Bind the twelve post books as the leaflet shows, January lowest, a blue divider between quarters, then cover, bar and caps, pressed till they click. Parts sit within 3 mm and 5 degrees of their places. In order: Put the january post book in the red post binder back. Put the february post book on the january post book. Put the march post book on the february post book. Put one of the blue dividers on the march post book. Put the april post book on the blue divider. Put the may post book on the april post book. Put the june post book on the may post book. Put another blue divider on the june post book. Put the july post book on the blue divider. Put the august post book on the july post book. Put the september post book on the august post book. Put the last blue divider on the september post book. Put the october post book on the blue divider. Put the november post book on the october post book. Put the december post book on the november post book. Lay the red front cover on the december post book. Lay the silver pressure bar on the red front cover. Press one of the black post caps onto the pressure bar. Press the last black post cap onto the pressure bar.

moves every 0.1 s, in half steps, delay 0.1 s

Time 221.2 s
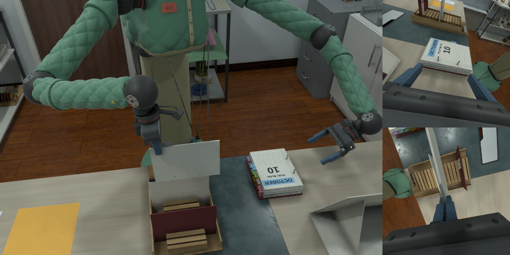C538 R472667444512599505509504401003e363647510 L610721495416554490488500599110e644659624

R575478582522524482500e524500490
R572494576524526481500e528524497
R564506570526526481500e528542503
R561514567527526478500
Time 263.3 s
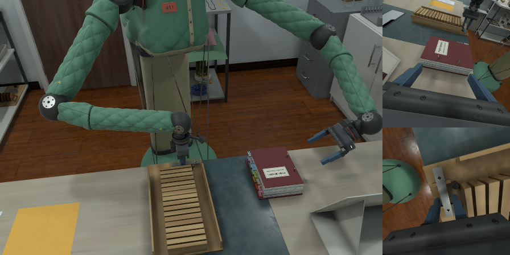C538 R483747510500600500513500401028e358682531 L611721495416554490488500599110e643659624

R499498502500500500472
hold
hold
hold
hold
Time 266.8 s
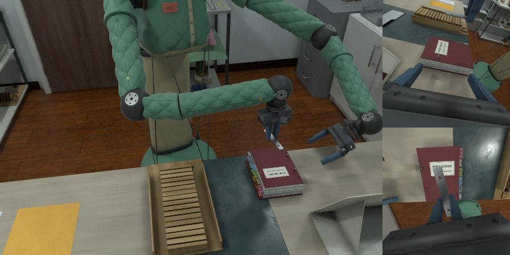C538 R571707500500600501404500473017e445668510 L611721495416554490488500599110e644659624

R559572495499518498500e573514533
R540570496499510498500
R520562499
R504544499
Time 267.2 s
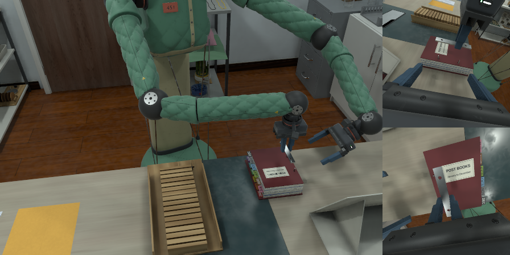C538 R584722498500600501401500488017e459672517 L611721495416554490488500599110e644659624

R496526501
R496510501
hold
hold
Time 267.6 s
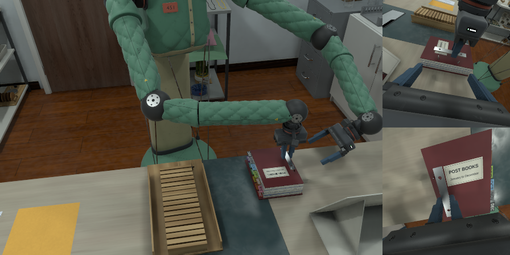C538 R585729498500600500401500488017e459675519 L611721495416554490488500599110e644659624

hold
R498496501
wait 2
R505498503
R513500503499500502500
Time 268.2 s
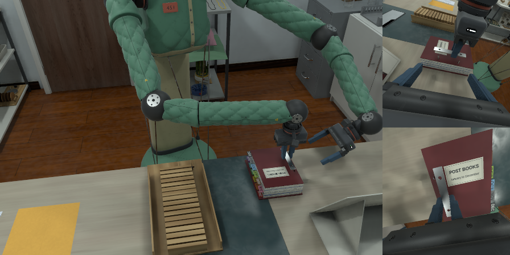C538 R585729498500600500401500487017e459675519 L611721495416554490488500599110e644659624

R518504504
R516508504
R509510502
R500510500
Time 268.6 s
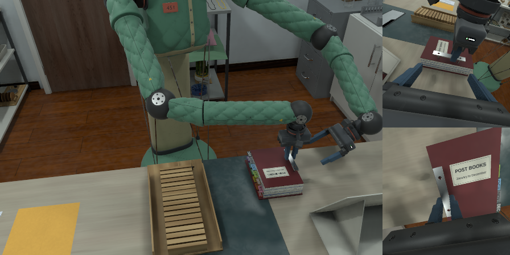C538 R589731499499600500401499487017e464674520 L611721495416554490488500599110e644659624

R496512501
R497514503
R498514501
R498510501
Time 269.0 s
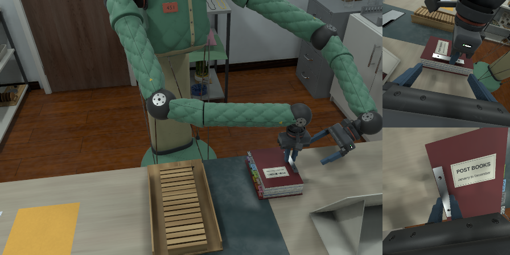C538 R589734499499600500401499488017e464675521 L611721495416554490488500599110e644659624

hold
hold
hold
R498496501500500500515
R498496501500500500506
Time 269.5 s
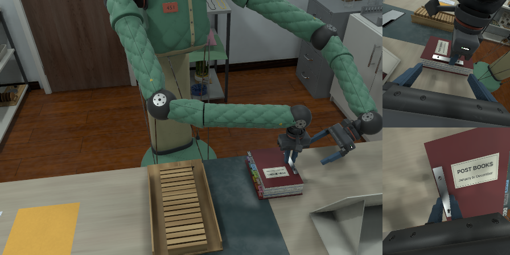C538 R589736499499600500401499487017e464676522 L611721495416554490488500599110e644659624

hold
hold
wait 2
R497490503
R496478501
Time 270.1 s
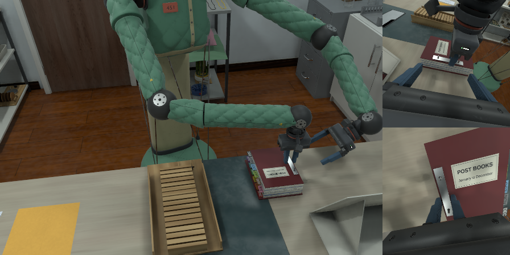C538 R589736498499600500401499487023e465676522 L611721495416554490488500599110e644659624

R494460502
R488440501e503476487
R468426502e484474477
R442418501e459480471
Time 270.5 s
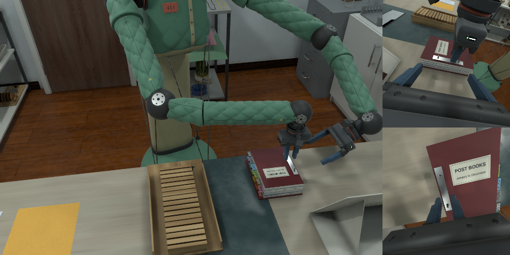C538 R588729499499600500401499487023e463674519 L611721495416554490488500599110e644659624

R420418504e439488471
R408426504e431492473
R398432504e421492473
R396444507
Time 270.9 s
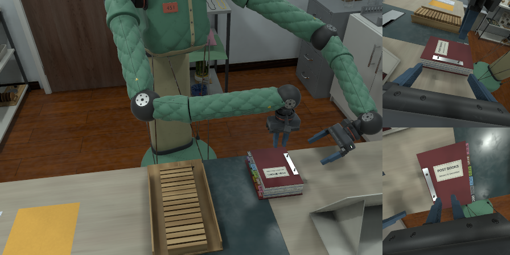C538 R574713499500600499401499488023e448671513 L611721495416554490488500599110e644659624

R392452506
R386458505e403478476
R381468504e391460471
R381474502e392468481
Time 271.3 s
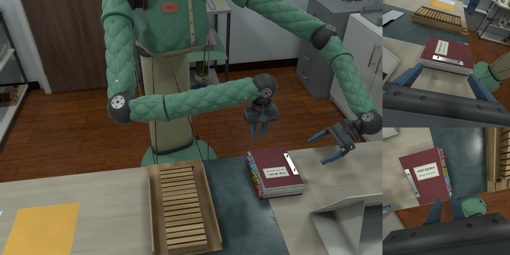C538 R553703500499600499401499487023e428669508 L611721495416554490488500599110e644659624

R379484505502498499500e396490496
R380494507e392500506
R381502504e395500511
R379512505e391500518
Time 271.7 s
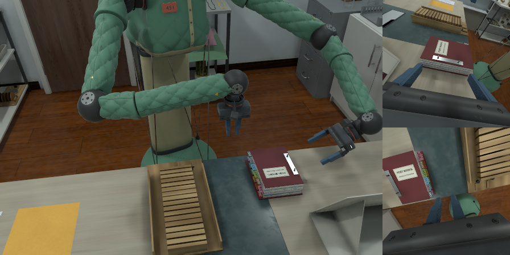C538 R529700501500600499401500487023e404665506 L611721496416554490488500599110e644659624

R383522504
R386532505
R389542504
R393548503500498500500
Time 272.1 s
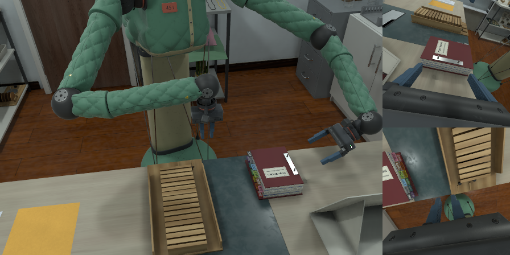C538 R505704501500600500401500487023e379664511 L611721495416554490488500599110e644659624

R398558504
R404568505e418498540
R416576503
R433576503
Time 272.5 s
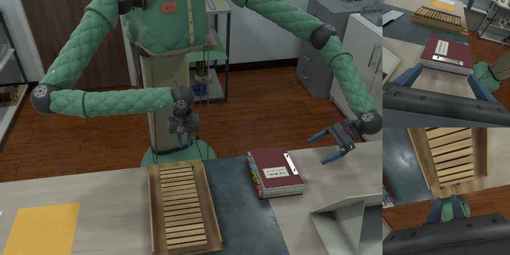C538 R484716502500600500401500486023e358664520 L611721496416554490488500599110e644659624

R453572504
R473560501e492532523
R490542501
R497526503
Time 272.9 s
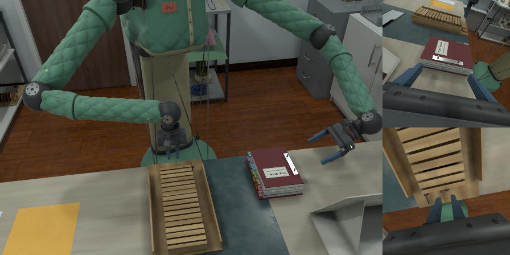C538 R474731502500600500401500486023e350667526 L611721495417554490488500599110e643659624

R499510502
hold
hold
hold
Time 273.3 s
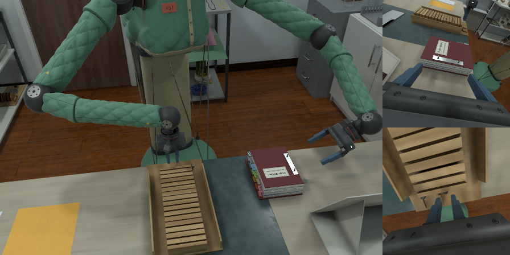C538 R473735502500600500401500486023e350669528 L611721495416554490488500599110e643659624

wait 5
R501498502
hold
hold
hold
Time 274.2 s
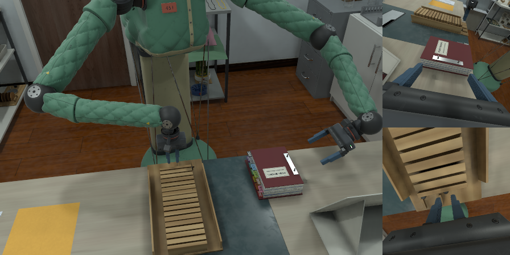C538 R473735502500600500401500486023e350669528 L611721495416554490488500599110e644659624

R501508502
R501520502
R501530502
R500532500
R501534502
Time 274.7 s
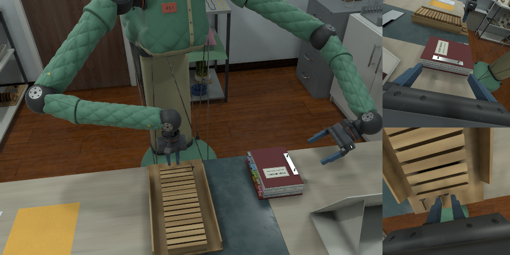C538 R474739502500600500401500486023e350671528 L611721495416554490488500599110e644659624

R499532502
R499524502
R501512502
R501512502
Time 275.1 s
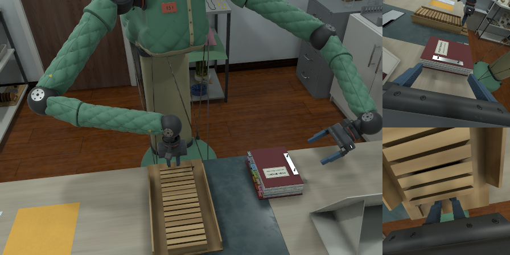C538 R474745502500600500401500486024e351673529 L610721495416554490488500599110e643659624

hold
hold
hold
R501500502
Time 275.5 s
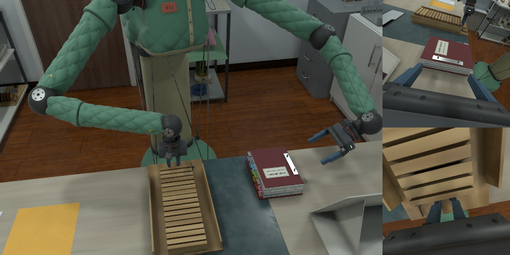C538 R474745502499600500401499486024e352673529 L611721495416554490488500599110e643659623

R501486502
R502466501
R505450503499502498500
R518456504499510498500
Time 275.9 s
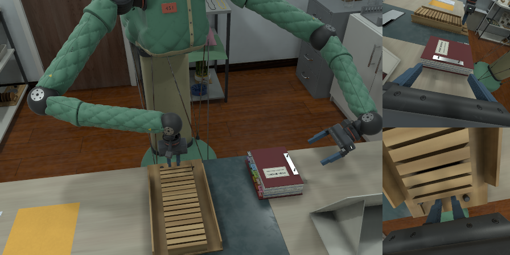C538 R474741502500600500401500486023e351673529 L611721495416554490488500599110e643659624

R531474506500518500500e535508485
R541488506500528500500e548520485
R542492503500536500500e549526489
R541496506500536500500e547530492
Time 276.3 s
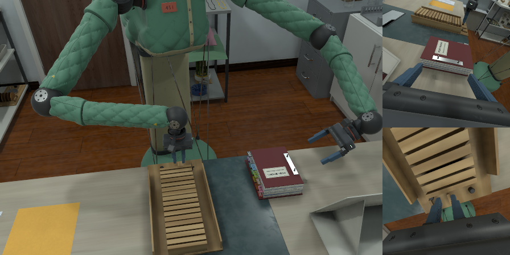C538 R481737503500600500400500501023e356673527 L611721495416554490488500599110e643659624

R536496503500530500500
R534498503499524498500
R530500504499518498500
R522502505500510500500
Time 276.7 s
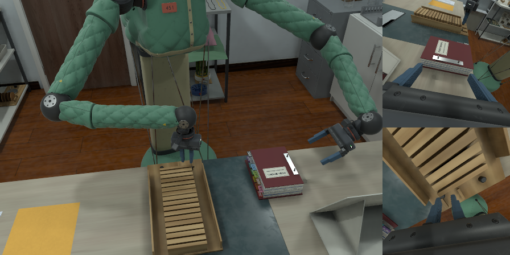C538 R489736503500600500402500522023e363678526 L611721495416554490488500599110e644659624

R511502503
hold
hold
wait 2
R499500502500504500500
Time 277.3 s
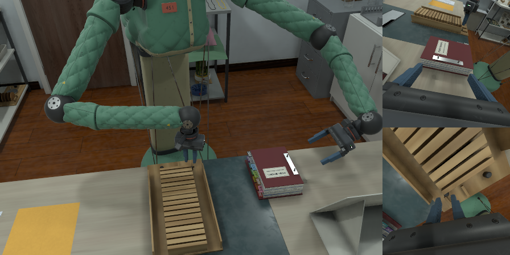C538 R491737504500600500403500524023e366680526 L611721495416554490488500599110e644659624

R499502502500508500500
R499502502500510500500
R498502501500510500500
R498502501499512498500
